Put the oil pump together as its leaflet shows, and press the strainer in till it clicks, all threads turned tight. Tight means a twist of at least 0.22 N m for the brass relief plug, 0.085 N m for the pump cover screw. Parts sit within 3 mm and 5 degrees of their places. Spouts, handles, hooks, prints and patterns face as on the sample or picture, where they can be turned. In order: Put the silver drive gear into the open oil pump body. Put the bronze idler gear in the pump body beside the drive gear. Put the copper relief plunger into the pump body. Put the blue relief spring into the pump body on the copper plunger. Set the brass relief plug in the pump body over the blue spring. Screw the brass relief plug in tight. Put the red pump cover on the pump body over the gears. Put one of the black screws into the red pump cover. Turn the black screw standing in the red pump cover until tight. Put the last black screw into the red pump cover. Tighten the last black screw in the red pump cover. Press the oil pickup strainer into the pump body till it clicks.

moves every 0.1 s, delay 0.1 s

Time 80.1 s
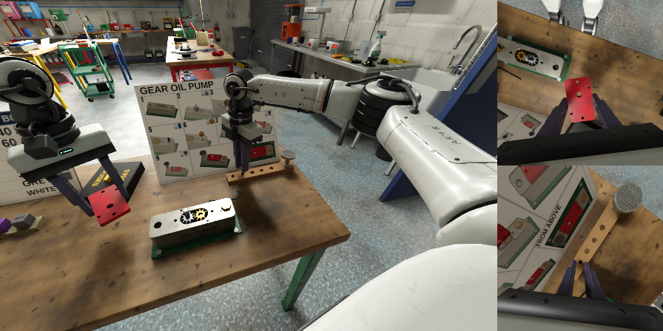C541 R496601361500600500566500425020e561533325 L421585312500600500426500433060e397510241

L515500500500518500500
L515500500500518500500
L514500500500517500500
L514500500500518500500
L514499500500518500500
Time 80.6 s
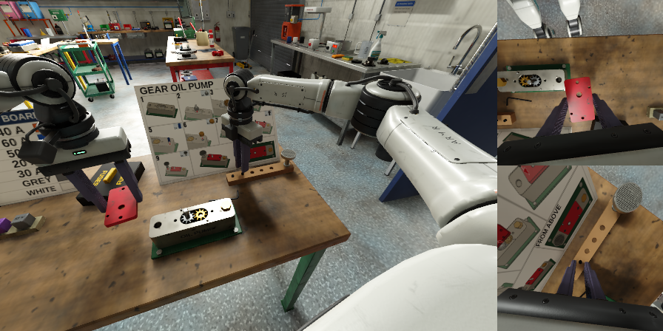C541 R496601361500600500566500425020e561533325 L429585312500600500407500462060e399511243

L514499501500518500500
L514499501500518499500
L515499500500518499500
L515500499500518500500
L514500500500518500500
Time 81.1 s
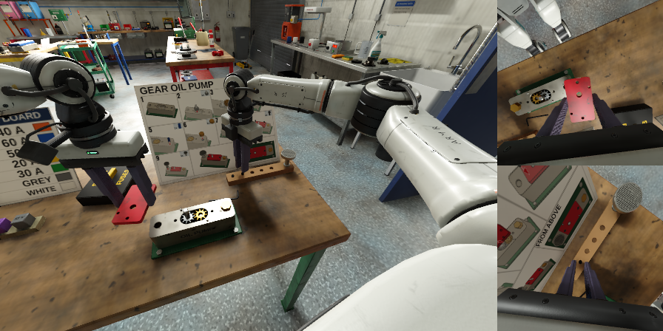C541 R496601361500600500566500425020e561533325 L437585312500600500400500497060e402512246

L514500500500518500500
L514500500500518500500
L514499500500518500500e507498505
L514499500500517500500
L515499500500517500500
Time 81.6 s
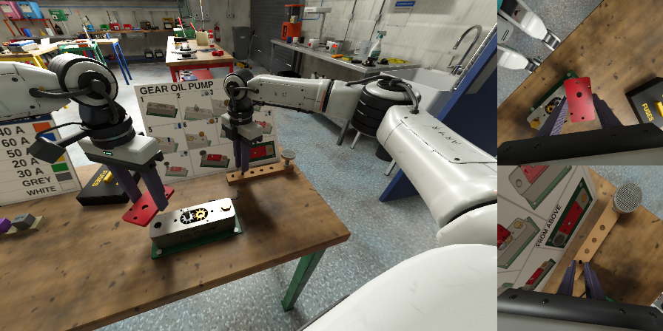C541 R496601361500600500566500425020e561533325 L445585312500600500405500532060e405513249

L514500500500518500500
L514499501500518500500
L515499501500518499500
L514500500500518499500
L514500500500518500500
